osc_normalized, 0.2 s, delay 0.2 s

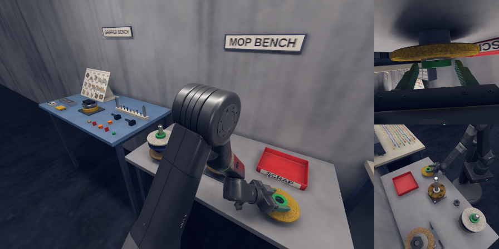R 8 -580 66, -40 -81 -43, 89 -45 0, 70. Camera -97 -56 633, 71 -51 -50, -58 -81 0

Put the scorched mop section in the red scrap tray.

[0.160, 0.191, 0.097, -0.053, -0.120, 0.007, 0.45]
